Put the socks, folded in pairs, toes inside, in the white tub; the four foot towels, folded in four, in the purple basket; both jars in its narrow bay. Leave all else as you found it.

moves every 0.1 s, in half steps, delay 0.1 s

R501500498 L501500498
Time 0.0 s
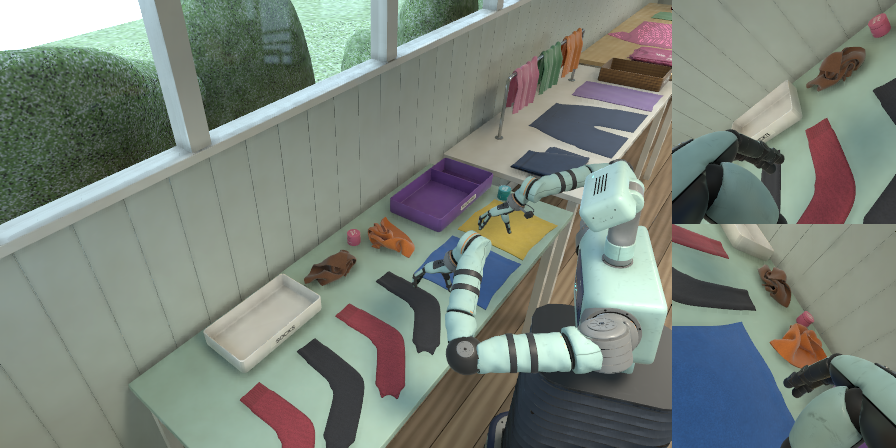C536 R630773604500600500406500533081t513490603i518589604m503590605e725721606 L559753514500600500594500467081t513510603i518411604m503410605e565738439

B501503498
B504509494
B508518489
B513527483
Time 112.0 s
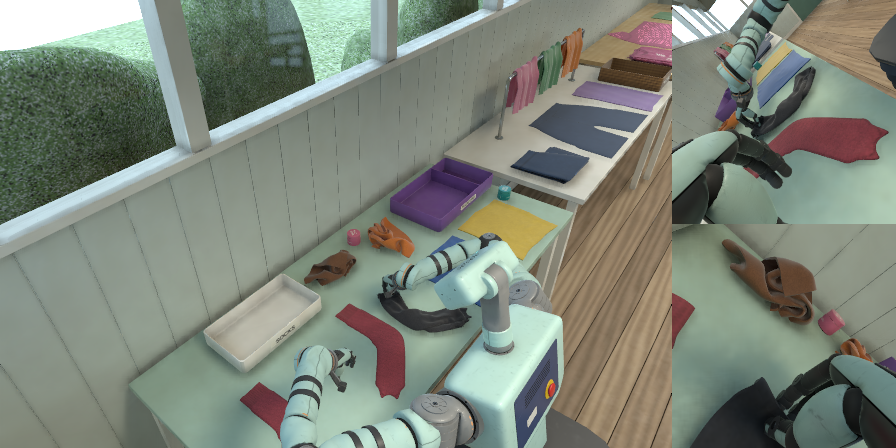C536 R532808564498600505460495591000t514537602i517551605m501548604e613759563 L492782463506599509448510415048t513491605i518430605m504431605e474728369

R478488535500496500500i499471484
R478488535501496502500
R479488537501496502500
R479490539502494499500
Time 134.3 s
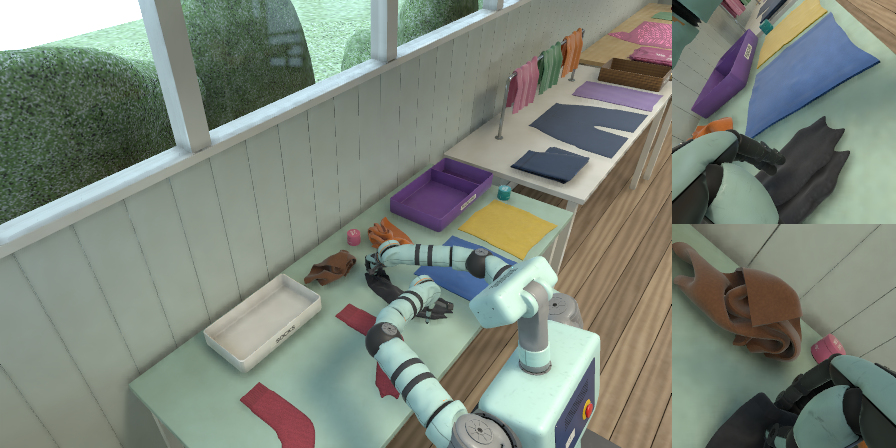C536 R519807590497600506456493589004t512534602i517549604m504551605e601757541 L563800536500600500475500403081t512508604i518413605m503413605e519739453

Le493554496
L506504507t500501500e504548501
L519514524502498499500e533534516
L526522537500498500500
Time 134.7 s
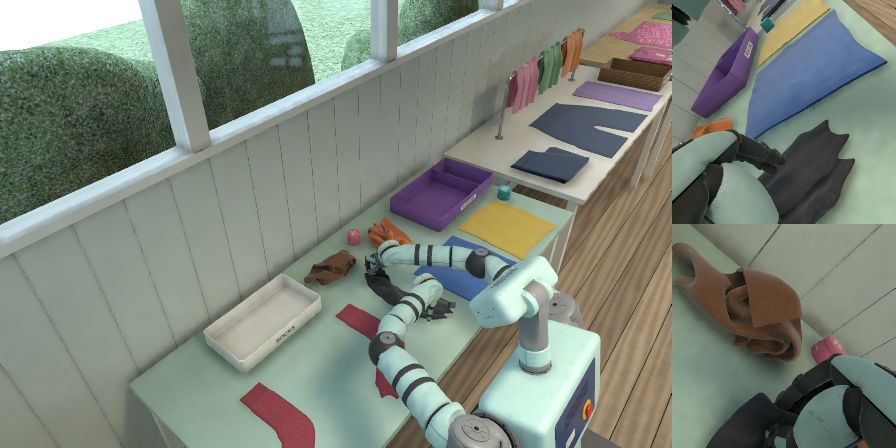C536 R519807590497600506456493589004t512534602i517549604m504551605e601757541 L564801538500600500475500403081t512508604i518413605m503413605e520750453

L526522537
L522524529e553510519
L516524523e543512514
L510522514e531522506
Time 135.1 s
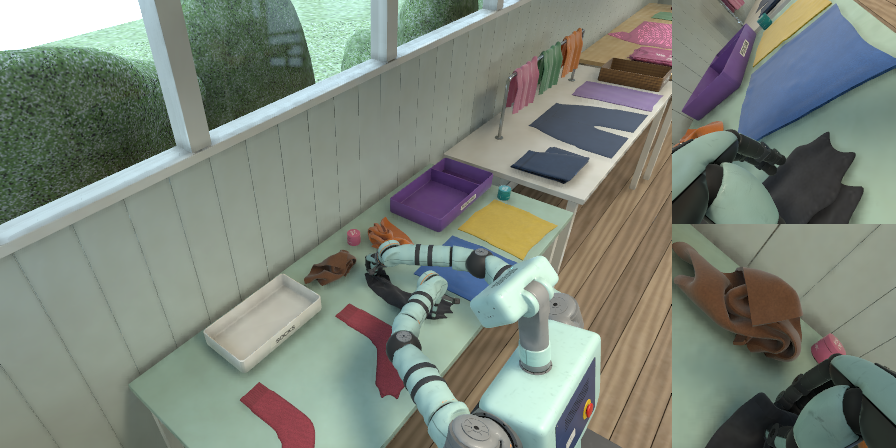C536 R519807590497600506456493589004t512534602i517549604m504551605e601757541 L569806546500600499476499403081t512509604i518413605m503413605e532754458

L505520505e517524502
L502520499e508522498
L501520498e506522498
L499514498e504516499
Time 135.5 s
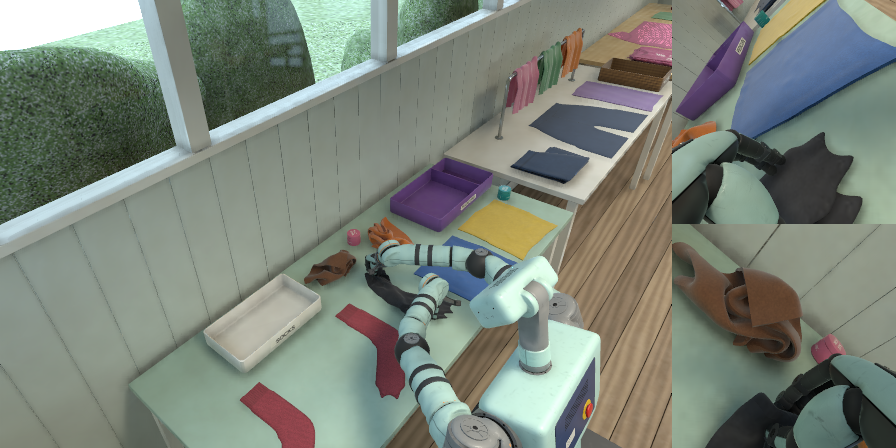C536 R519807590497600506456493589004t512534602i517549604m504551605e601757541 L571811549500600500476500403081t512509604i518413605m503413605e537758459

Le504508499
hold
hold
R501500498 Lm500499500
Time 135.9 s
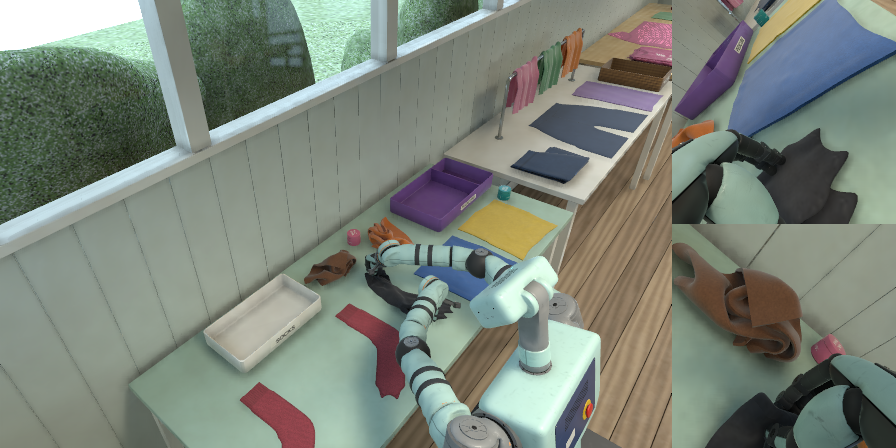C536 R519807590497600506456493589004t512534602i517549604m504551605e601757541 L571813549500600500476500403081t512509604i518413605m504413605e537760458

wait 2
L501504498t500498501i500502500m500502500
Lt500495501m500503500
Lt500492502i499502501m500502501e501494502
L499504496t501479503i499511503m500507501
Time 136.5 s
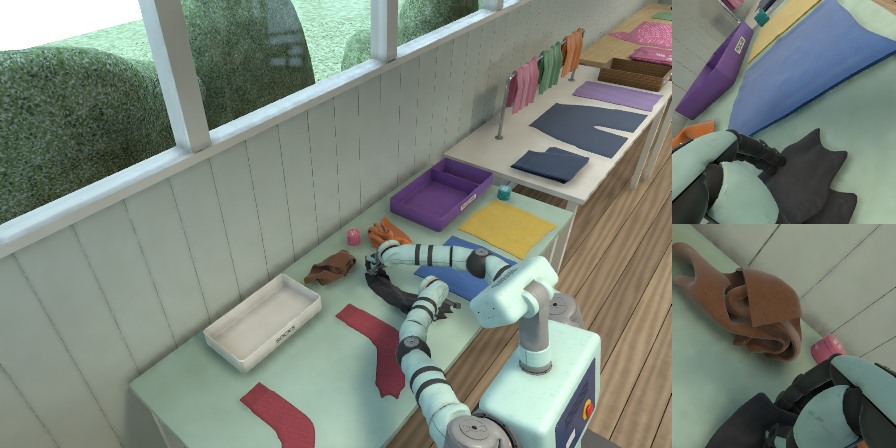C536 R519807590497600506456493589004t512534602i517549604m504551605e601757541 L571813549500600500476500403080t512507604i518414605m503413605e537761458

L499504496t501498500i500503500m500504500
Lt501488502i500511502m500507501
Lt501473499i500520500m500510500
Lt500505498i500497498m500501500
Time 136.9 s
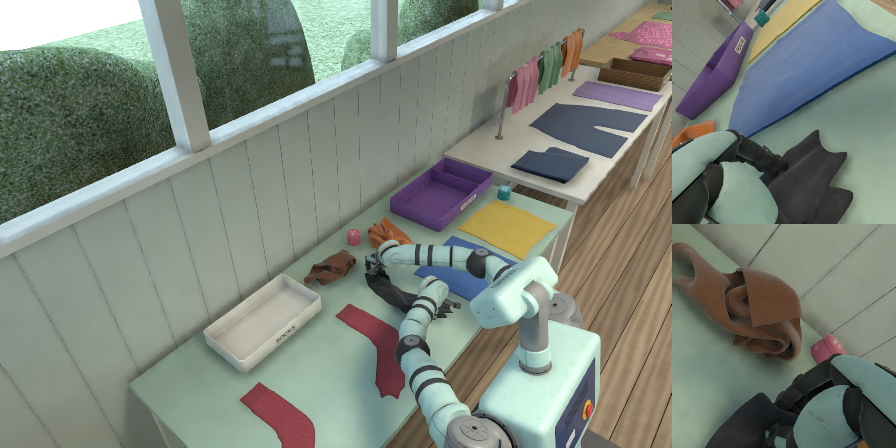C536 R519807590497600506456493589004t512534602i517549604m504551605e601757541 L571813549500600500476500403067t512498606i517420607m503417605e537759459

Lt501498500i500498500m500503500
Lt500519498i500490498m500497500
Lt500508499i500497499m500501500
Lt500493500i500507500m500505500
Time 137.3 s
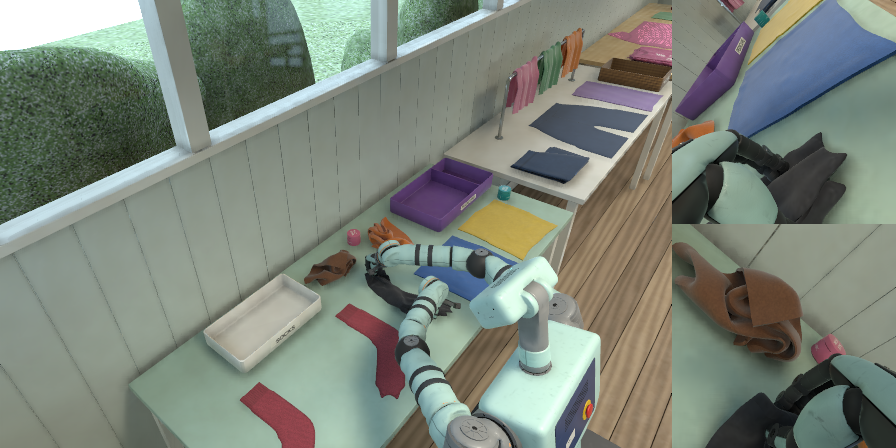C536 R519807590497600506456493589004t512534602i517549604m504551605e601757541 L571813549500600501476501403060t513494606i517421607m503422605e537760459

Lt501472497i500517499m500511499
Lt503457491i500528497m500516498
Lt500513498i501490497m500494500
Lt499517501i501497498m500498501
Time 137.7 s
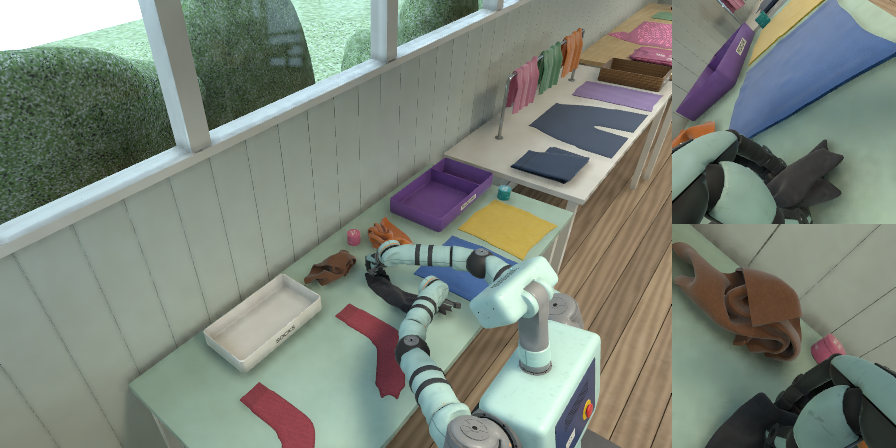C536 R519807590497600506456493589004t512534602i517549604m504551605e601757541 L571812549500600501476501403030t513474604i517433608m503431604e537759459

Lt499527502i501485498m500492501
Lt500515499i500488497m500493500
Lt500510499i500487498m500492500
Li500490498m500491500
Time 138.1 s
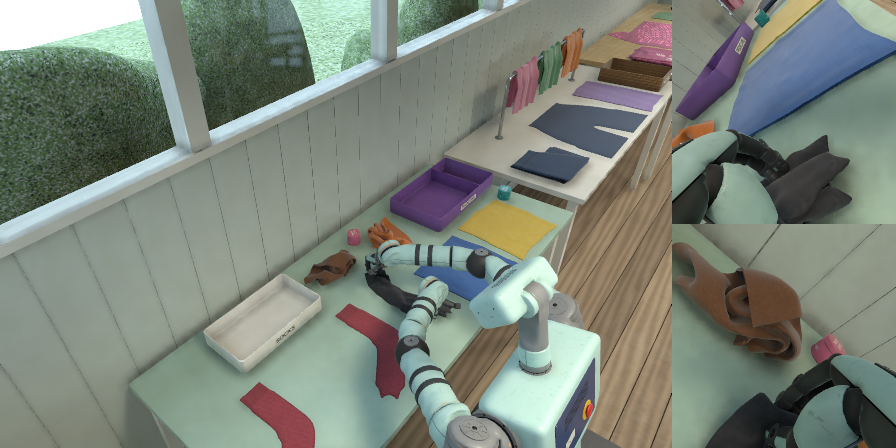C536 R519807590497600506456493589004t512534602i517549604m504551605e601757541 L571813549500600501476501403061t513497605i518421605m503425605e537760459

Li500498500
Lt500499500i500505501m500499501
Lt500493501i500510502m500504501
Lt500497500i500507501m500503501
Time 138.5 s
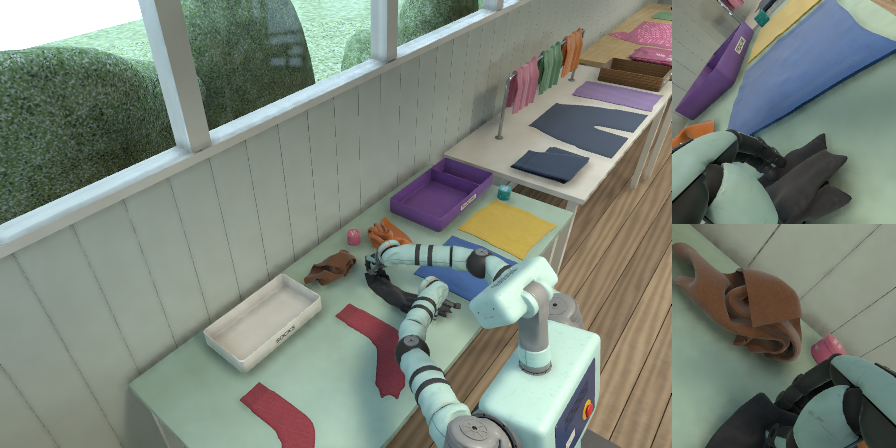C536 R519807590497600506456493589004t512534602i517549604m504551605e601757541 L571813549500600501476501403068t513500604i518418604m503420605e537760459

Lt500495501i500506501
Lt501480499i500515500m500508500
Lt500499499i500503500m500505500
Lt501488499i500510500m500506500
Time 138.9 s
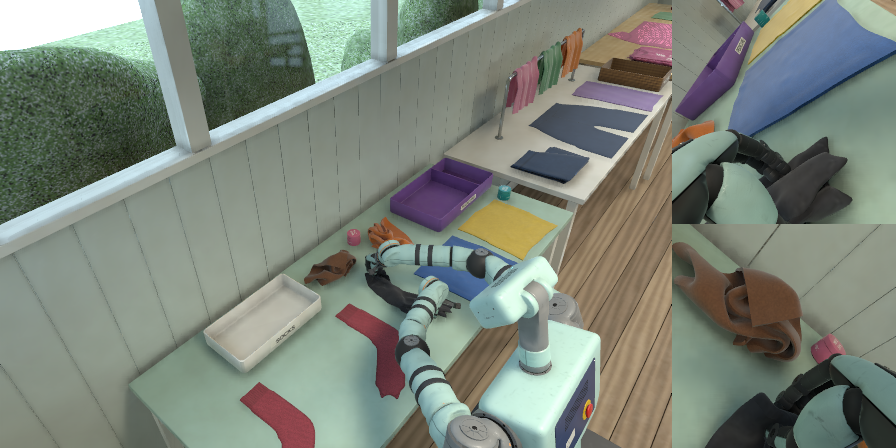C536 R519807590497600506456493589004t512534602i517549604m504551605e601757541 L571813549500600501476501403055t513492605i518426605m503422605e537760459

Lt499510500i500496500m500500501
Li500495500
Lt499509500i500494500
Li500495500
